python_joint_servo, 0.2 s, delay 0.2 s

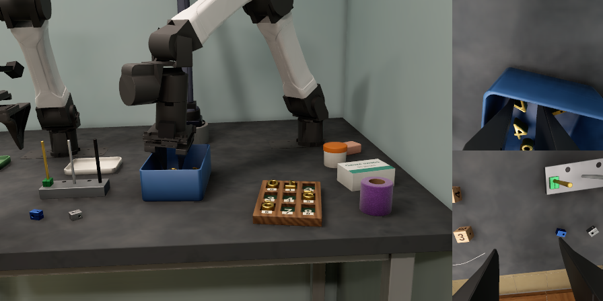R joints 1 23 76 80 90 -3, 396 -296 121, 1 0 -100, -6 100 0, 75. L joints 51 28 92 56 85 46, 261 -18 24, -2 -11 -99, 9 99 -11, 28. Camera 1157 81 324, -96 1 -29, 2 100 -4
right.servo_j([0.019, 0.410, 1.328, 1.392, 1.575, -0.046])
right.gripper.move(0.075)
left.servo_j([0.887, 0.492, 1.605, 0.973, 1.492, 0.801])
left.gripper.move(0.028)

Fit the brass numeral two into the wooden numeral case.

left.servo_j([0.888, 0.491, 1.616, 0.969, 1.492, 0.801])
